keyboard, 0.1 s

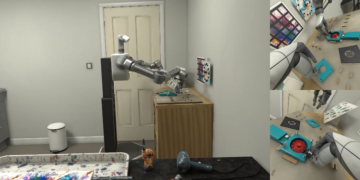R 454 501 2463, -12 99 -1, 4 1 100, 6, tips 17 39 134, 27 61 136, 7 61 135, -11 46 60. L 344 414 2732, 0 100 0, -81 0 59, 12, tips 15 -30 134, 16 -71 135, 7 -47 80, -11 -44 72. Base. Camera 1437, -1 18 98, 100 4 0

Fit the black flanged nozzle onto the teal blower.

R> x6
